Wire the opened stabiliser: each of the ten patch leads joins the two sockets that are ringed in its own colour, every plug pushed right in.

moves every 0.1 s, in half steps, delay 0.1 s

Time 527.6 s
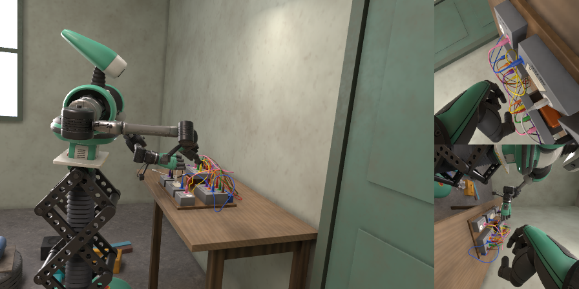C509 R485572574554567550440489579010t517530606i517565608m506543574r490540566l479539560e395538517 L466600677558518579420496560010t517471607i517435608m506457574r490460566l479460559e395588734

L570398506548524514500l500501501e548440521
L567398509547524516500e544434523
L565398513546526517500
L558410525540528518500
L550428544534528517500
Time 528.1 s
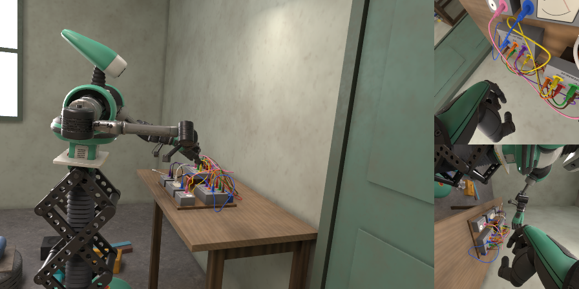C509 R485572574554567550440489579010t517530606i517565608m506543574r490540566l479539560e395538517 L484573679574496567437459566010t517471607i517435608m506457574r490460566l479461560e407572740

L536454570529526514500
L523478595524524511500
L513498615517522511500
L506508625513520513500
L506512629515520521500
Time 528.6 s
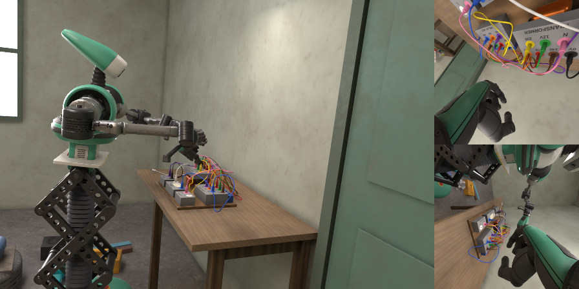C509 R485572574554567550440489579010t517530606i517565608m506543574r490540566l479539560e395538517 L492566701587492549458438566010t517471607i517435608m506457574r490460566l479461560e396556758

L505512631516518531500
L504510628515514543500
L502512624516512550500
L489518611516508557500
L472528593516502565500
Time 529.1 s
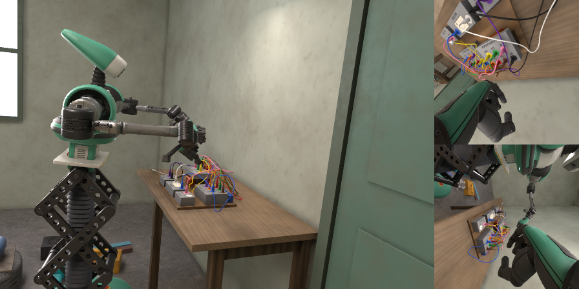C509 R485572574554567550440489579010t517530606i517565608m506543574r490540566l479539560e395538517 L492570734591517537491420560010t517471607i517435608m506457574r490460566l479461560e376541769

L451540571516496569500
L432552554514490571500
L418562543513484570500e522494495
L411568536511480569500
L409568535506478565500
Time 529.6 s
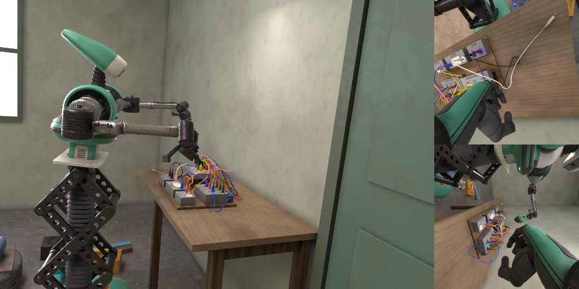C509 R485572574554567550440489579010t517530606i517565608m506543574r490540566l479539560e395538517 L475584751564561547535422552010t517471607i517435608m506457574r490460566l479461560e378538769

L409572535501476562500
L408572537494474558500
L407572538489474555500
L408572541483472549500
L409572542477472544500
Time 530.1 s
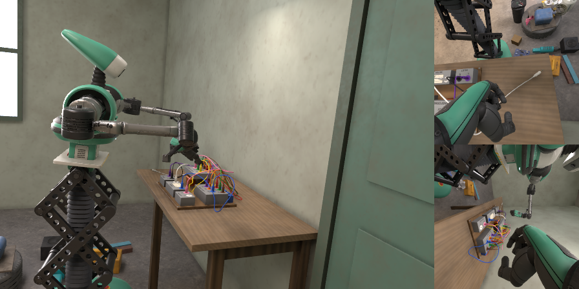C509 R485572574554567550440489579010t517530606i517565608m506543574r490540566l479539560e395538517 L450603761516584551556450565010t517471607i517435608m506457574r490460566l479461560e380541768

L411572543472470541500
L410572545468470536500
L417572542467470529500
L427574537471472524500
L444570529477478518500
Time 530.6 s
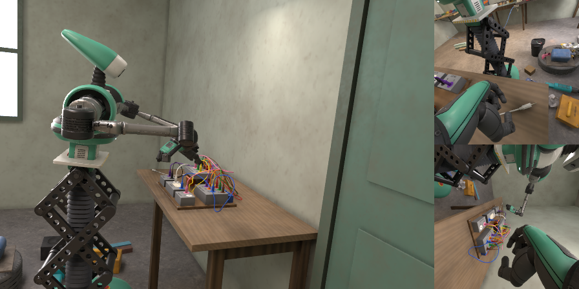C509 R485572574554567550440489579010t517530606i517565608m506543574r490540566l479539560e395538517 L425622771477594525546488588010t517471607i517435608m506457574r490460566l479461560e375546768

L462562519485486512500
L482546510492494505500
L493532503e512508496
L498516499
L500506500
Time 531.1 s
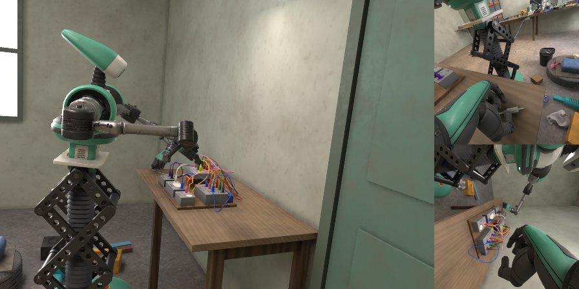C509 R485572574554567550440489579010t517530606i517565608m506543574r490540566l479539560e395538517 L418635774468594513538500592010t517471607i517435608m506457574r490460566l479461560e378551767

L500500500
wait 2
L499508502500498500500
L496516502500494500500
L497520501
L500518500
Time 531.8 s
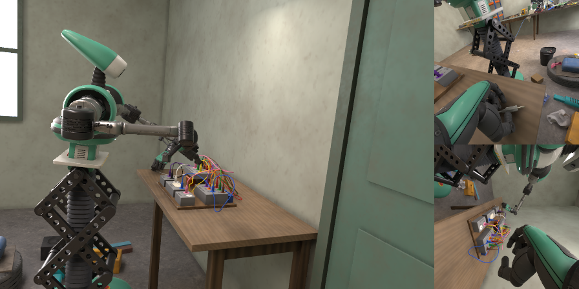C509 R485572574554567550440489579010t517530606i517565608m506543574r490540566l479539560e395538517 L418637774468594513537500593010t517471607i517435608m506457574r490460566l479461560e379552766

L500514500
L500508500
L498506499t500501500
hold
Lt500498501i500502501
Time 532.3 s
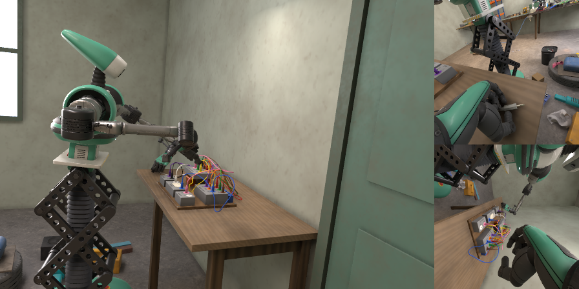C509 R485572574554567550440489579010t517530606i517565608m506543574r490540566l479539560e395538517 L418639774468594513536500593010t518471606i518435607m506457574r490460566l479461560e380553766

Lt500496501i501504501
hold
Lt499496500i500505500
Li500505500
Li500505500
Lt499498500i500505500
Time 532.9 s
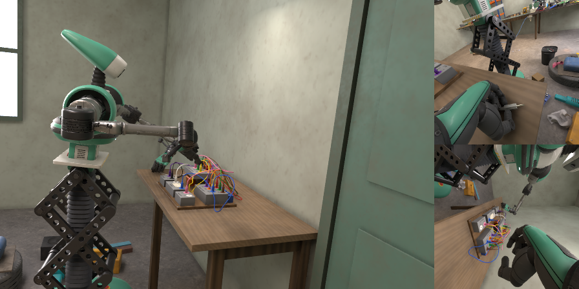C509 R485572574554567550440489579010t517530606i517565608m506543574r490540566l479539560e395538517 L418639774468594512536500593003t518467606i518441608m506457574r490460566l479461560e380553766

L499506502t500498498i501504498l500500499
Lt501488493i502511492m500500498r500499498l500499498
Lt502479487i504518486m500500497r500500497l501500497
Lt503478487i505519487m500500497r500500497l501499497
Lt502477487i504520488m500500497r500500497
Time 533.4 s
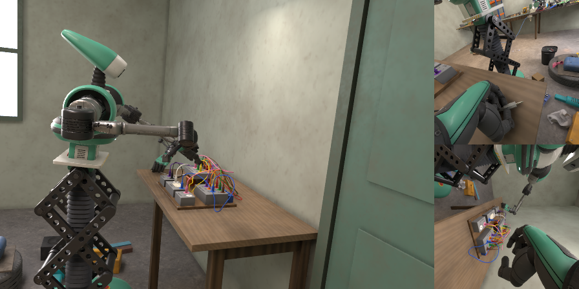C509 R485572574554567550440489579010t517530606i517565608m506543574r490540566l479539560e395538517 L418640774468594512536500593000t518465604i519444605m506457572r490460564l479461558e380553766

Lt502478487m500500497r500500497l500500498
Lt502478486i504520486m500500497r500500497l500500498
Lm500500497r500500497l500500498
L498502499
L499492497i504520485m500500497r500499497l500499498
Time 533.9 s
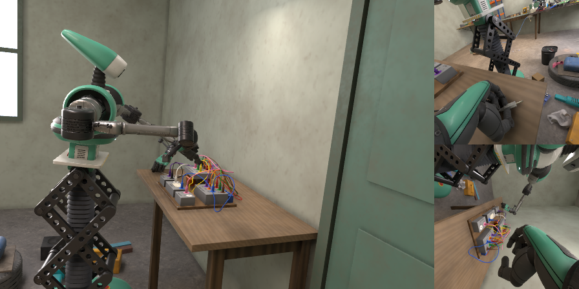C509 R485572574554567550440489579010t517530606i517565608m506543574r490540566l479539560e395538517 L418639774468594512536500593000t519464605i519444607m506456567r490460560l479460554e380553766

L503478495
L514458485496502495500t502479486i504519486m500500497l500499498
L526444469493502493500t501483490i503516490m500499497r499499498l500499498
L543436451491504487500t501487493i502512493
L554436437489504484500t501491495i502509495
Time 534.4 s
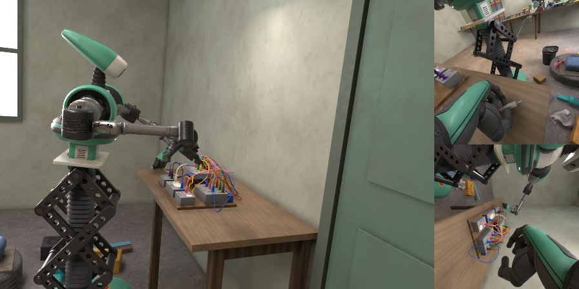C509 R485572574554567550440489579010t517530606i517565608m506543574r490540566l479539560e395538517 L421632770471595510537501593000t519464605i519444607m506456563r490459557l478459551e377550767

L563432426492504479500m500499499r500498499l500499499
L568430422496502476500t501487493i501512493m500499500
L566428421503498473500t501485490i501514491e502474504
L566428419507494471500t502482489i502516490m500500501l500500501
L566428419510490466500t502480487i504518488r500500501
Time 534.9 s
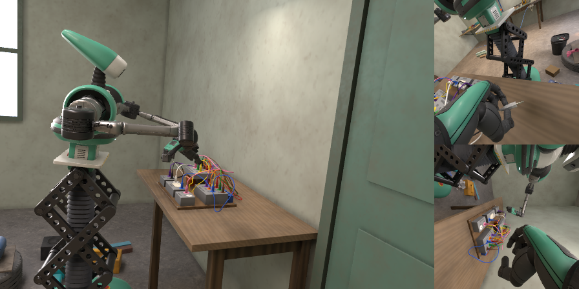C509 R485572574554567550440489579010t517530606i517565608m506543574r490540566l479539560e395538517 L438615752490599508539497592000t518465606i519444607m506455562r490457555l478458550e377545768

L567430417512486465500t503478485i504519486
L565432416512480463500t503477484i505520485
L563438412510476461500
L557448406505474458500t502478485
L551460400502472456500
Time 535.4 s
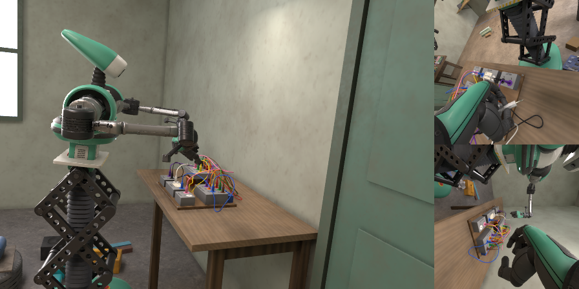C509 R485572574554567550440489579010t517530606i517565608m506543574r490540566l479539560e395538517 L456597731519596520521476595000t519464605i519444607m506455562r490457556l478458551e378541768

L545474391496472455500
L542484385489472453500
L539490383483476452500e523510491
L535492380481478452500
L537492379481482452500
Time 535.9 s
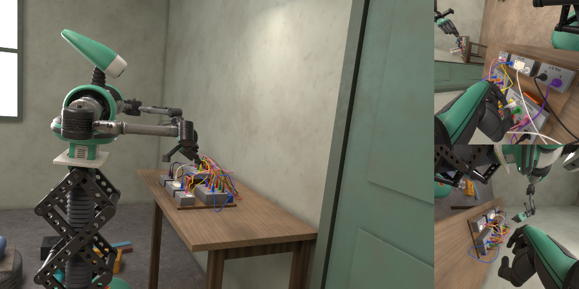C509 R485572574554567550440489579010t517530606i517565608m506543574r490540566l479539560e395538517 L470590703549583525488479597000t519464605i519444607m506455562r490457556l478458551e382543767

L537494379481484452500
L538496377484486454500
L540496376489484458500
L543494376496478462500
L540494376501472468500
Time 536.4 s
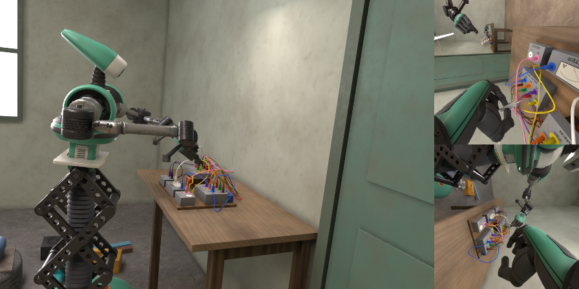C509 R485572574554568550440489579010t517530606i517565608m506543574r490540566l479539560e395538517 L481587671575562523470501595000t519464605i519444607m506455562r490457556l478458551e398557757

L535500378507464474500e591570349
L524510383511456479500e579554330
L502530395514448485500e557546321
L482548413514444490500e530538322
L465568435511448493500e503536350
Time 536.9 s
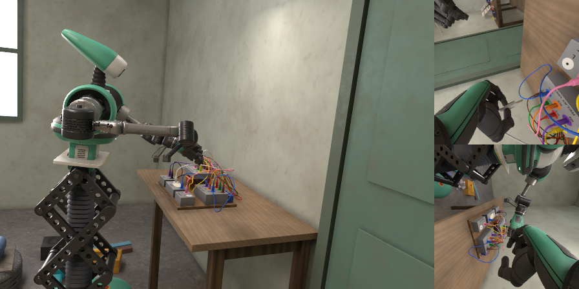C509 R485572574554568550440489579010t517530606i517565608m506543574r490540566l479539560e395538517 L489587642574543552441505580000t519464605i519444607m506455562r490457556l478458551e419573718

L461578457509458496500e486532384
L468578475506472499500t502479486i505519486e479528428
L481566488503486499500i505520486
L490546496t502478485i505521485
L497528501t501481488i504518488r500500499l501500499
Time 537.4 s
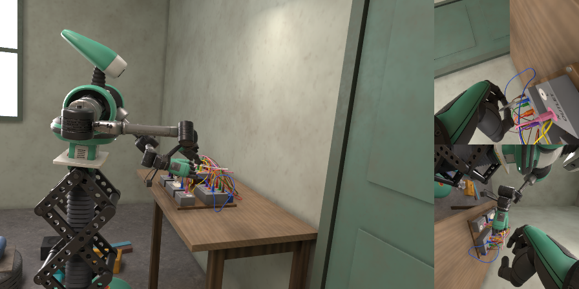C509 R485572574554567550440489579010t517530606i517565608m506543574r490540566l479539560e395538517 L481604632555537575419504558000t519464605i519444607m506455562r490457556l478458551e417581692

L499514502t501485491i503514491m500500498r499499498l500500499
Lt500490494i502510494
Lt500491495i502509495m500500499r500499500
Lm500500501l501500500
hold
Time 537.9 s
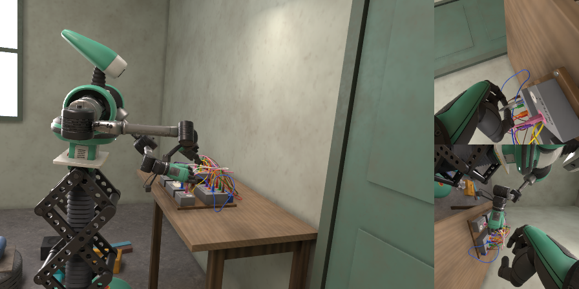C509 R485572574554567550440489579010t517530606i517565608m506543574r490540566l479539560e395538517 L481608632555537575419504558000t518465606i519444607m506455561r490456555l477458550e416582692

hold
hold
L504514500
L508528503
L505530503
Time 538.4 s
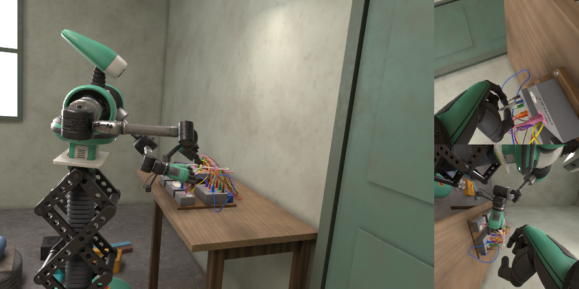C509 R485572574554567550440489579010t517530606i517565608m506543574r490540566l479539560e395538517 L481609632555537575419504558001t518465606i520444607m506455562r490456555l478458550e416582692

L502520501
L500512500
hold
hold
hold
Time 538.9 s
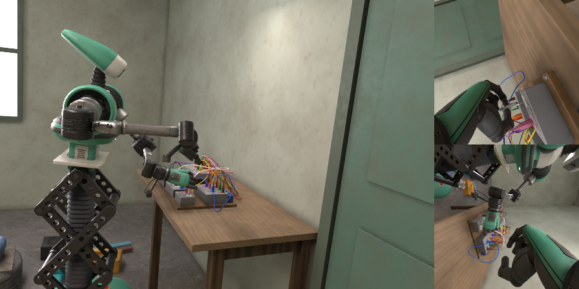C509 R485572574554567550440489579010t517530606i517565608m506543574r490540566l479539560e395538517 L482614632555537575419504558001t518465606i520444607m506455562r490456555l478458550e415584691

hold
L500498500
L501498498
L501502498t502489494m500500501r500501500l500501501
L501506498
L500508500
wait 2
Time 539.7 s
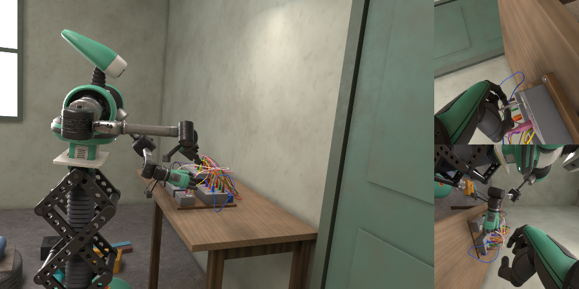C509 R485572574554567550440489579010t517530606i517565608m506543574r490540566l479539560e395538517 L482615632555537575418504558001t518465606i520444607m506455563r490457555l478458551e415584691

L498500499
hold
L500500500
hold
hold
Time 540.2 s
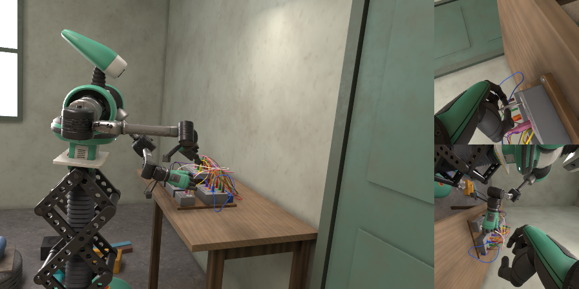C509 R485572574554567550440489579010t517530606i517565608m506543574r490540566l479539560e395538517 L482615632555537575419504558001t519465606i520444607m506455563r490457555l478458551e415584691

hold
L496508500
L491514499
L491520499t502488494i501510494
L494522501t503486492i502513492
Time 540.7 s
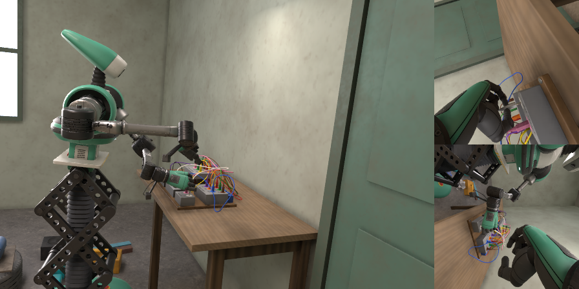C509 R485572574554567550440489579010t517530606i517565608m506543574r490540566l479539560e395538517 L481616632555536575419504558000t518465605i520444607m506455563r490457555l478458551e414584691

L498522503t503484491i502515490e483514497
L498526503t503482489i503517488e482518495
L498528503t504480487i504519487
L498532503t504478486i505521485
L500530504i505521484
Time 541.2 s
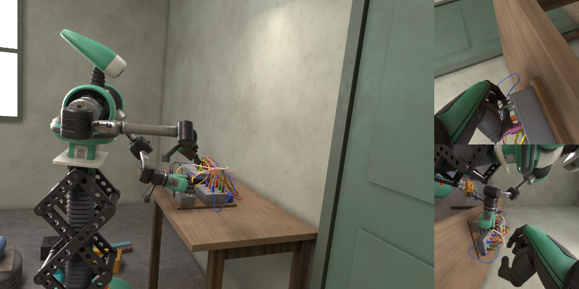C509 R484572574554567550440489579010t517530606i517565608m506543574r490540566l479539560e395538517 L481620632555536575419505558000t516464605i519444607m506455563r490457555l478458551e411587690

L500534504
L500532504
L501526503
L501514503
L502506501
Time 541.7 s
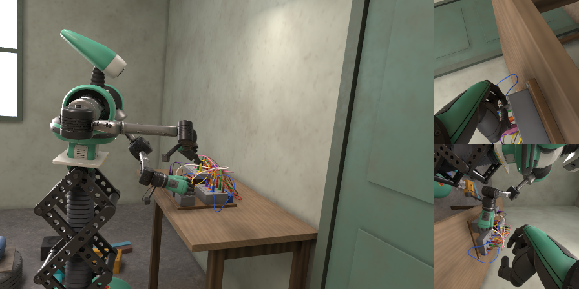C509 R484572574554567550440489579010t517530606i517565608m506543574r490540566l479539560e395538517 L481621632556537575419505558000t512463604i519443607m506455563r490457555l478458551e411587689

L502504501
L502506501502498501500
hold
hold
L503500499500500500500
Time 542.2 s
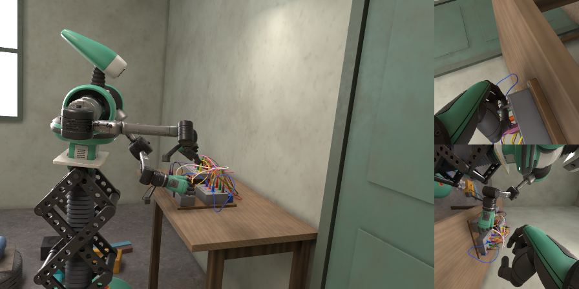C509 R485572574554567550440489579010t517530606i517565608m506543574r490540566l479539560e395538517 L481621632555537575418505557000t514463604i519444607m506455563r490457555l478458551e411587689

hold
hold
L500502500
L500500500500500500500
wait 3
L500500500
hold
hold
Lt505479485
hold
Lt503487493i503513492
Lt500499500i500502500
Lt500501500i500499500
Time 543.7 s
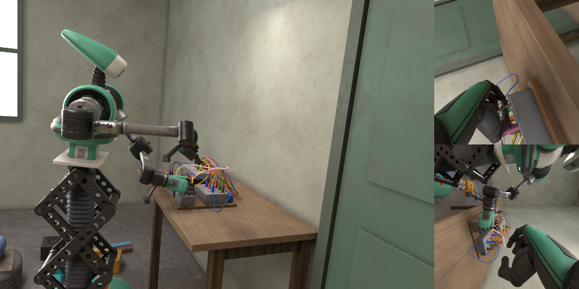C509 R485572574554567550440489579010t517530606i517565608m506543574r490540566l479539560e395538517 L481621632555537575418505558000t514463605i519444607m506455563r490457555l478458551e411587690

Lt501502500i500499500
Lt501502500i500499499
Lt501503500i500498499
Lt501507501i499493500m500501504r500501502l500501501
Lt502507501i499493500m500501506r500502506l501502505
Lt502503501i499496500m500500506r500501504l500501504
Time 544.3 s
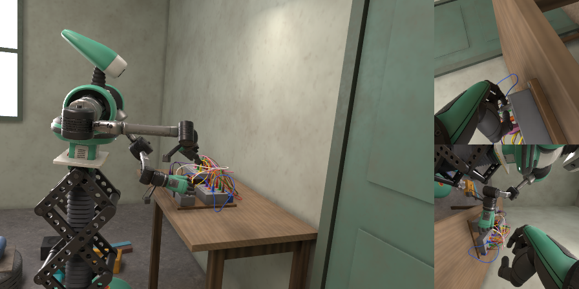C509 R485572574554567550440489579010t517530606i517565608m506543574r490540566l479539560e395538517 L481621632555537575418505558007t515468605i518439607m506455564r490457556l478459551e411587690

Lt502499501m500500506r500501507l501501503
L498498496m500501505r500501505l500500502
L490498489502500501500t501499500m500501504r500501505
L481490478l500500502
L472468466502500501500
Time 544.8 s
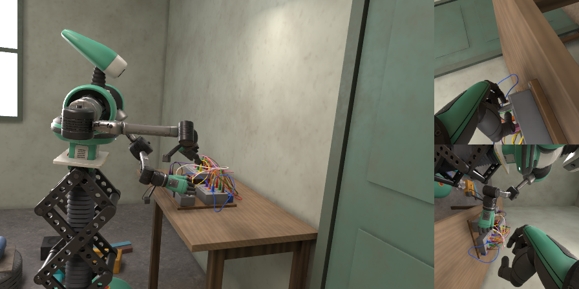C509 R485572574554567550440489579010t517530606i517565608m506543574r490540566l479539560e395538517 L480621631555537575418504558010t517471607i517435607m506457573r490460565l478460556e411587689

L468444461t499506500i499495500l501500502
L466426464t499511501i499489500
L471416475t498513504i498485505
L482412484t497516511i498483513l500500501
L491414492t499514515i499487515e521476492
